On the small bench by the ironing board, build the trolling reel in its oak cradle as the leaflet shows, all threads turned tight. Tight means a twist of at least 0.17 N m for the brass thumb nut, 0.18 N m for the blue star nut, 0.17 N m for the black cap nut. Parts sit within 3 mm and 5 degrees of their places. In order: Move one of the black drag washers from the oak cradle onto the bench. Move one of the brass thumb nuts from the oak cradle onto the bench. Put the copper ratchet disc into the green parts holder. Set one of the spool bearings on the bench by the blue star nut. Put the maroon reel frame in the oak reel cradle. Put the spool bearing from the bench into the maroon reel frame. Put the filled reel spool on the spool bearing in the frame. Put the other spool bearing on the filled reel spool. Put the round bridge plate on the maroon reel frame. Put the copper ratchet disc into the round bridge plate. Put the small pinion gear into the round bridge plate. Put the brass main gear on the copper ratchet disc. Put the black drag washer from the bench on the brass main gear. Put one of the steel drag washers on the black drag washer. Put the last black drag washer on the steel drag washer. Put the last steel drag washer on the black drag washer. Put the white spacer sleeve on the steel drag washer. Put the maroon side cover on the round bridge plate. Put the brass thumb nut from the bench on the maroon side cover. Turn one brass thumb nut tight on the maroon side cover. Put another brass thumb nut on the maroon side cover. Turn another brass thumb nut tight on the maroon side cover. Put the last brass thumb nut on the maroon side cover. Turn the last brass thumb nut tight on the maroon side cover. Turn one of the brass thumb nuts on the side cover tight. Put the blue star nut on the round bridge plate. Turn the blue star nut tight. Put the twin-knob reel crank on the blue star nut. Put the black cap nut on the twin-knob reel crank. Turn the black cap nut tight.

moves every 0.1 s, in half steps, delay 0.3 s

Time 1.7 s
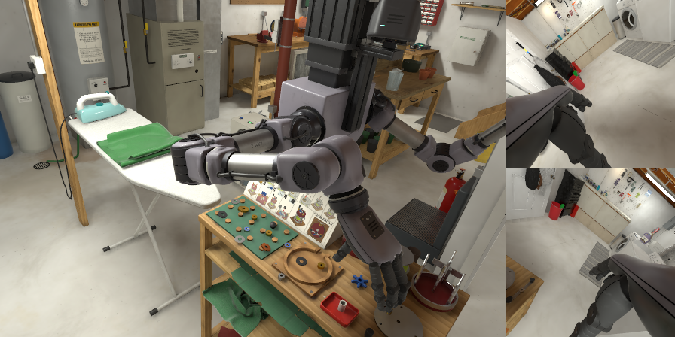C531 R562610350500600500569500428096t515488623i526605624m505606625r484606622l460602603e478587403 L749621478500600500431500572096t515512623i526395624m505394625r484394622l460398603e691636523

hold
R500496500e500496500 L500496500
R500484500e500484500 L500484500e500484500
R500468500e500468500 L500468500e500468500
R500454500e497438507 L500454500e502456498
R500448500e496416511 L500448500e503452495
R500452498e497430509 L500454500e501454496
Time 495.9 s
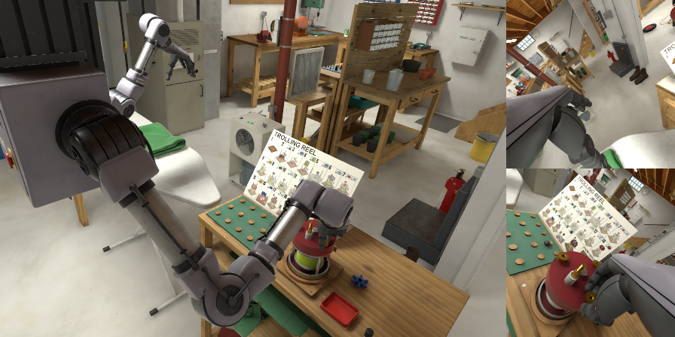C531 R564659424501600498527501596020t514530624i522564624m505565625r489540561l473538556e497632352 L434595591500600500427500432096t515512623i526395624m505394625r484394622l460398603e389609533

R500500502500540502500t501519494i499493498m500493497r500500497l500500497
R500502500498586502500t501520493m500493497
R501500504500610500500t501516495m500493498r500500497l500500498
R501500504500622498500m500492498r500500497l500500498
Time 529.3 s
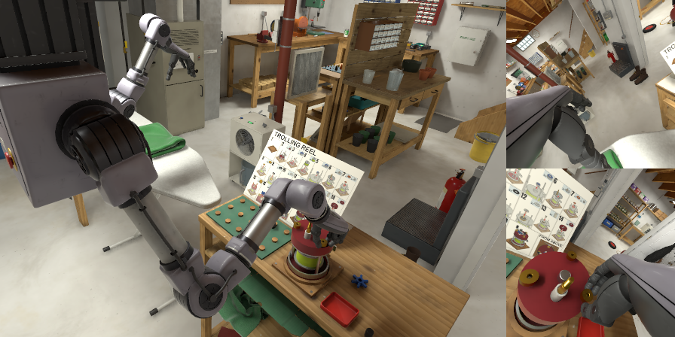C531 R565659423501600499586500551021t514530623i522566625m505566625r488541557l472539551e487643362 L434595591500600500427500432096t515512623i526395624m505394625r484394622l460398603e389609533

Rt501505498i500498500m500496498
Rt502517494i499492498m500491496r500500498l500501499
Rt503527489i499486496m500485494r500500497l500500497
R498500502500516500500t503528488i499487496m500484493
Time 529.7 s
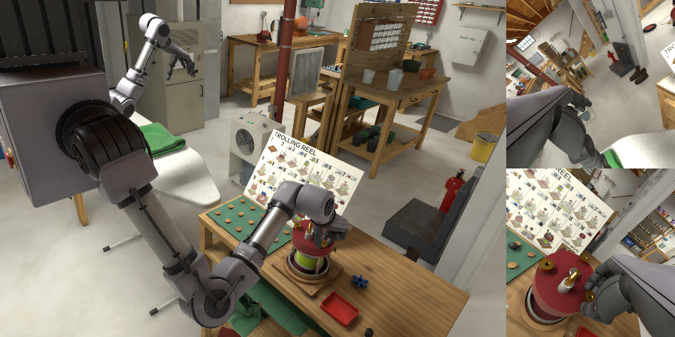C531 R564659424500600500571500570019t515531624i522567625m505565626r489540566l473537559e490639355 L434595591500600500427500432096t515512623i526395624m505394625r484394622l460398603e389609533

R498500502500542500500t502523490i499490497m500485494r500500497l500500498
R500500502500568500500t501518493i499493498m500487495r500500497l500500498
R502500500500590500500t503521492i499493498m500485494l500500498
R502500498498590500500t505524490i499492497m500484493r500500497l500500498
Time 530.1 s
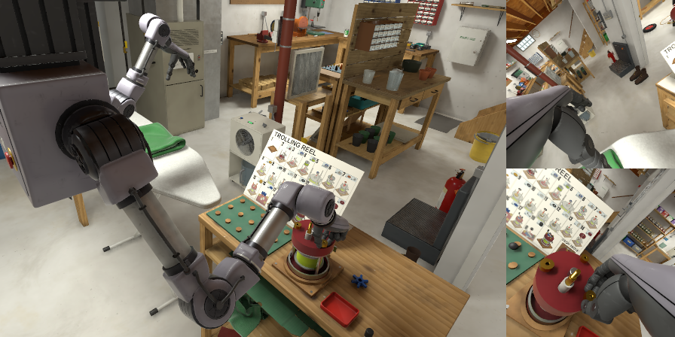C531 R564659424500600500574500568014t515535623i522563624m505565625r489540563l473537557e490639356 L434595591500600500427500432096t515512623i526395624m505394625r484394622l460398603e389609533

R500500498498578500500t507526488m500482492l500501498
R499500496498552500500t508525489r500501497l500501498
Rt509524490m500483493l500501498
R499500494496506501500t506523491r500501498
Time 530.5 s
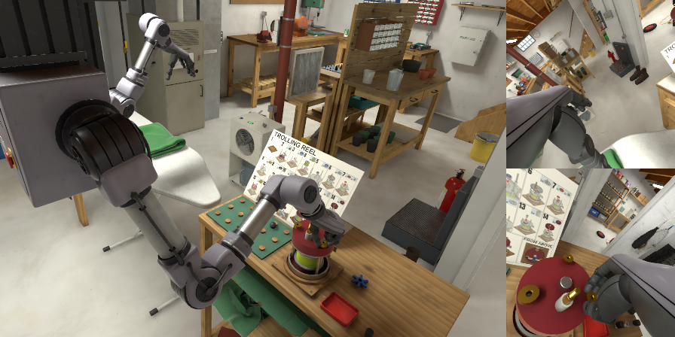C531 R564659425500600501598500518014t511534623i522561624m505565625r489540560l473537554e482647375 L434595591500600500427500431096t515512623i526395624m505394625r484394622l460398603e389610533

R499502496
Rt505523490m500481492r500501499l500501499
hold
Rt505521491i499494498m500483492r500501499
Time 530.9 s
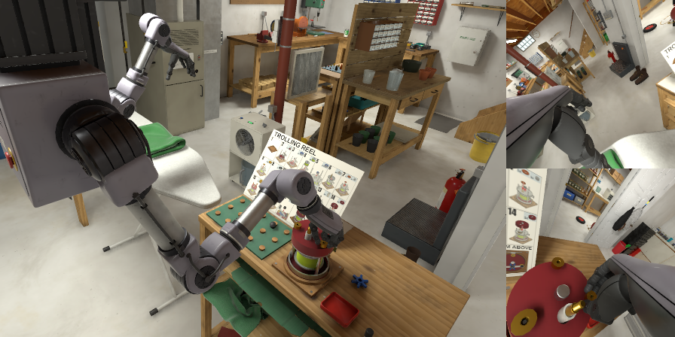C531 R564659425500600501600500495013t514536623i522561624m505566626r488541557l473539552e480648383 L434595591500600500427500432096t515512623i526395624m505394625r484394622l460398603e389609533

Rt502511497i500497499m500491497
Rt500499500i500501500m500499500r500499500l500499501
Rm500501500r500499501
Ri500501500
Rt501500500m500501500
R499502496500500500500t500499500i500501500m500501500
Rt500498500i500501500m500502500
hold
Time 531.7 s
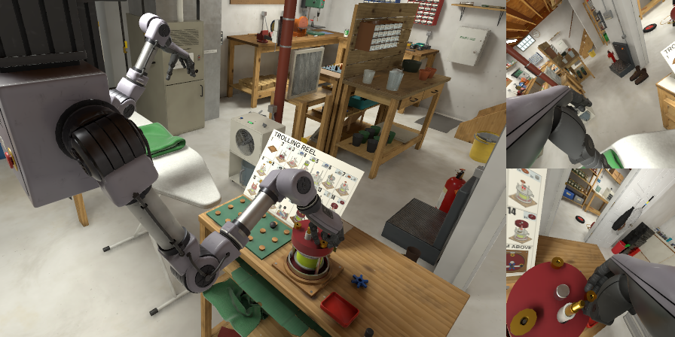C531 R564659425500600500600500495017t514534623i522563624m505568626r488541557l473539552e480648384 L434595591500600500427500432096t515512623i526395624m505394625r484394622l460398603e389609533

Rt500499500
Ri500499499
R500500498i500498499m500499500
R500500498500484500500m500498500
R500500498500460500500i500497499
